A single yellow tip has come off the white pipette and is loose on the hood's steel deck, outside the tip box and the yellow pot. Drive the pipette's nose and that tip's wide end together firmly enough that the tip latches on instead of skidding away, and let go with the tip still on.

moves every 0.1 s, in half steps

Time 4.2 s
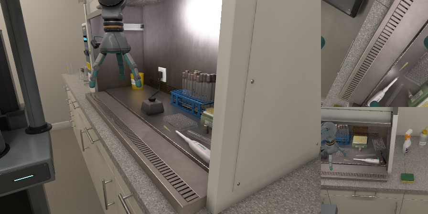C519 R463532411500600500587500549142t500418647i571541647m429541647e392444387

R499498498
R497502499
R497514499e500516500
R497532499e500534500
R499550498e500550500
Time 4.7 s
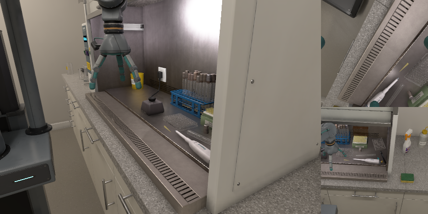C519 R463534411500600500587500549142t500418647i571541647m429541647e393446387

R499564498e503556501
R498564496e503556501
R497558497e500556500
R497554497e500556500
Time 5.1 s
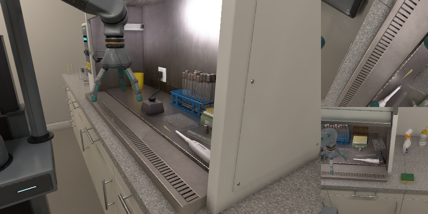C519 R463544411500600500587500549142t500418647i571541647m429541647e393455387

R499554498e500556500
R499552498e500556500
R499554498e500556500
R497548499e497556499
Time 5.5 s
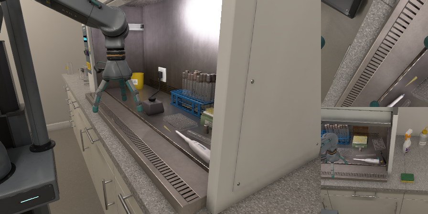C519 R463553411500600500587500549142t500418647i571541647m429541647e393464387

R497536499e495550498
hold
R499506498
hold
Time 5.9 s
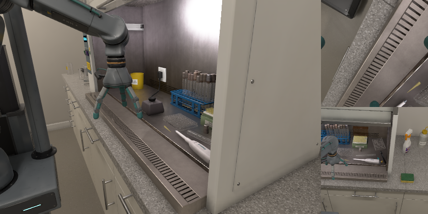C519 R463558411500600500587500550142t500418647i571541647m429541647e392470387

hold
hold
hold
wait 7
R502500499t500508500i493496500m507496500
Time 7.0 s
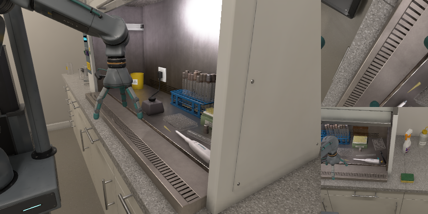C519 R464558411500600500587500549142t500418647i571541647m429541647e393470387

R508500499t500512500i490494500m510494500
R522502501t500511500i490495500m510495500
R534504502500502500500t500508499i491495499m509495499
R544506505t500506500i491495500m509495500
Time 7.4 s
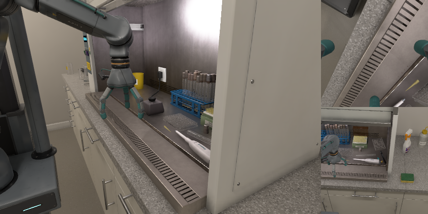C519 R467559411500600500587500549118t500432647i557533647m443533647e395471388

R548508505t500505500i491494500m509494500
R550508504t500506500i490494500m510494500
R552510503t500507500i490494500m510494500
R553510505502502499500t500508500i490494500m510494500
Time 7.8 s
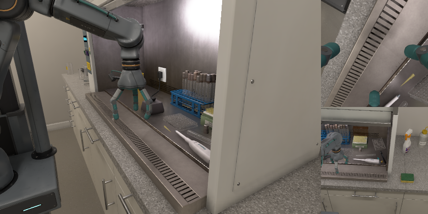C519 R476560413500600500587500549095t500440647i546526647m454526647e403475390

R553508505t500508500i490494499m510494499
R553508505t500508500i490494495m510494495
R553508505499502498500t500508500i490494491m510494491
R553508505t500509500i489494487m511494487
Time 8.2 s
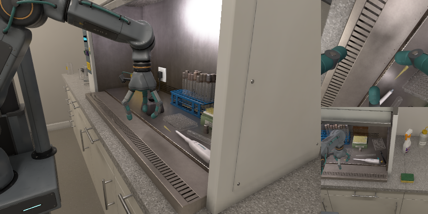C519 R484562414500600500588500548068t500450647i533519640m467519640e410479391

R553508507t500511495i490494490m510494490
R553508505t500512491i490495494m510495494
R553508505500502500500t500512488i491495498m509495498
R553508505t500513491i495497500m505497500
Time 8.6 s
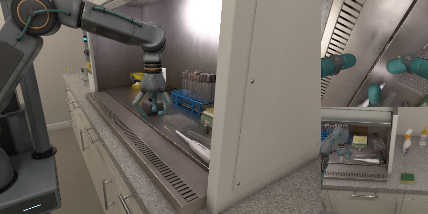C519 R493563415500600500588500547040t500465637i521512632m479512632e418484393

R551508506t500510494i496497500m504497500
R546508506t500507497i496498500m504498500
R539506504t500505499
R529504502t500504500
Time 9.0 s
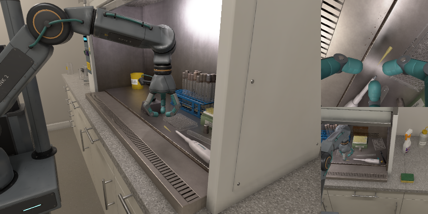C519 R501565416500600500588501547028t500475633i517510633m483510633e425490395

R520502500t500504500
Rt500503499i498499499m502499499
Rt500507497i492495495m508495495
Rt500502499i497498498m503498498
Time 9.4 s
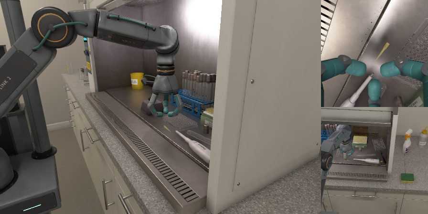C519 R502565417500600500589500547017t500481631i513508630m487508630e427492395

Rt500505498i493496496m507496496
Rt500499502i505503503m495503503
Ri505503503m495503503
hold
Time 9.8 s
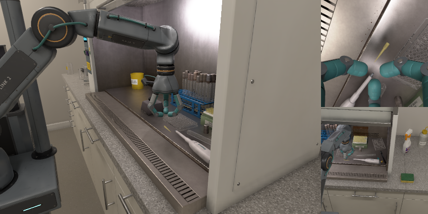C519 R502565417500600500589500547020t500481632i515509632m485509632e427492395

hold
R497496499
hold
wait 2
R499508503
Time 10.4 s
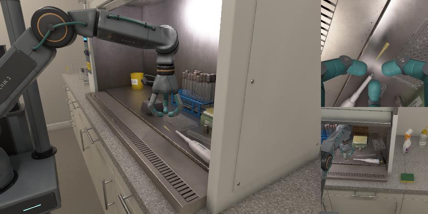C519 R502565417500600500589500547023t500480633i517510632m483510632e427492395

R501518508
R506534517
R506546524502502499500
R505550522
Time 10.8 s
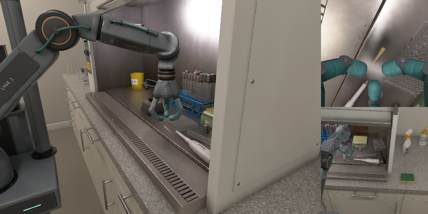C519 R503571419500600500589500546023t500480633i517510632m483510632e429494397

R503546516
R501536508
R500524504500500500500
R498512501
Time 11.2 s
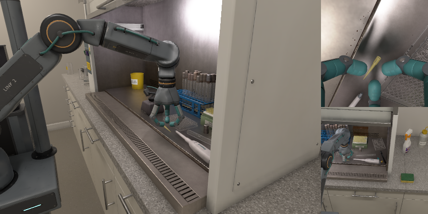C519 R504577421500600500589500546023t500480633i517510632m483510632e430496398

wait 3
R499498498
hold
R499502498
R497508499
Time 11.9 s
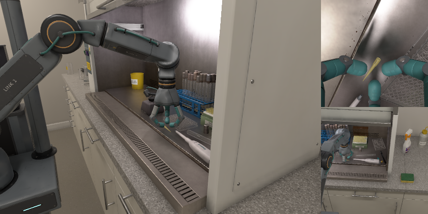C519 R504577421500600500589500546023t500480633i517510632m483510632e430496398

R497514499
R497514499
R499512498
R499510498
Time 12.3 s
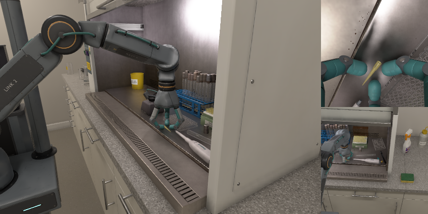C519 R504579421500600500589500546023t500480633i517510632m483510632e431497398

hold
hold
hold
Rt500505500i496498500m504498500
hold
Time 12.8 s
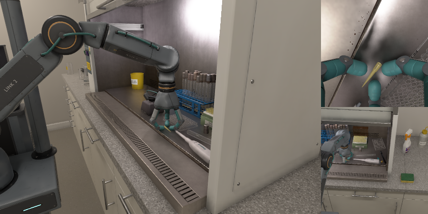C519 R504580421500600500589500546021t500481632i516510632m484510632e431497398

Rt500505500i496498500m504498500
Rt500504500i496498500m504498500
Rt500503500i496498500m504498500
Rt500504501i496498501m504498501
